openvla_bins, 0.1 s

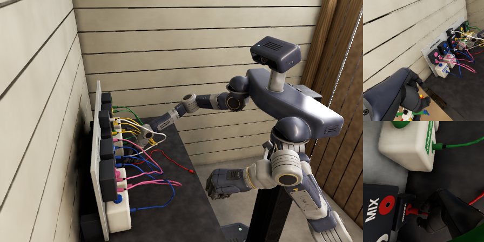R -331 251 1469, -50 79 -35, -19 29 94, 10, tips 15 29 124, 16 65 126, 6 43 74, -10 40 66, -22 40 59. L 107 216 767, -20 72 67, 95 31 -5, 12, tips 15 -28 124, 16 -66 125, 6 -44 75, -10 -40 66, -21 -39 59. Base. Camera 1014, 2 -86 -51

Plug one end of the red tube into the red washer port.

128 128 128 128 128 128 26 128 128 128 128 128 128 128 128 128 128 128 128 128 128 128 128 128 128 128 128 128 33 128 128 128 128 128 128 128 128 128 128 128 128 128 128 128 128 128 128
